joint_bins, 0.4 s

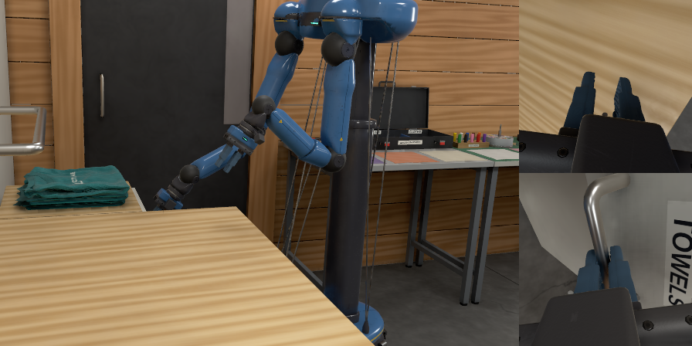R joints -19 20 49 -21 -33 -58, 639 -75 691, 63 0 -78, 78 0 63, 12. L joints 6 -6 137 4 -96 -95, 466 244 971, 57 0 -82, -82 0 -57, 24. Torso joints 677. Base. Camera 967 1991 1384, -33 -92 -23, -94 33 4

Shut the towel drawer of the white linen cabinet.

129 130 124 128 130 128 19 128 128 128 128 128 128 64 128 128 128 128
